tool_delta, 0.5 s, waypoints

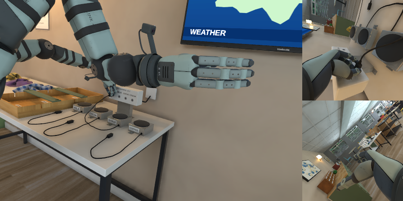R 128 -8 292, 98 -13 12, 12 0 -99, 81, tips 13 -10 103, 18 89 104, 3 90 105, -11 90 102. L -221 238 1039, 22 92 33, -83 0 55, 9, tips 16 -28 104, 25 -50 105, 3 -49 105, -9 -37 47. Base. Camera 1192, 3 23 97, 99 -13 0

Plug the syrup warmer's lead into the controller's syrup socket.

R500498500500500500500 L505498497499500499504t500502500i501498500m500498500r500501501 B500501500
